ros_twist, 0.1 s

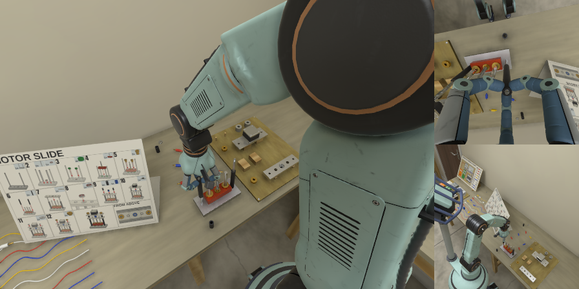R 347 30 162, 0 1 -100, 64 77 1, 10, tips 0 -13 132, 12 6 132, -11 6 132. Base. Camera 38 167 696, 56 -37 -74, -55 -84 0

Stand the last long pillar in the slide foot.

twist: {linear: {x: -0.003, y: -0.001, z: -0.130}, angular: {x: 0.00, y: 0.00, z: 0.00}}
gripper: {position: 0.000}
thumb: {thumb_x: 0.000, thumb_y: 0.000, thumb_z: 0.000}
index: {index_x: 0.000, index_y: 0.000, index_z: 0.000}
middle: {middle_x: 0.000, middle_y: 0.000, middle_z: 0.000}
cmd_vel: {linear: {x: 0.000, y: 0.000}, angular: {z: 0.00}}
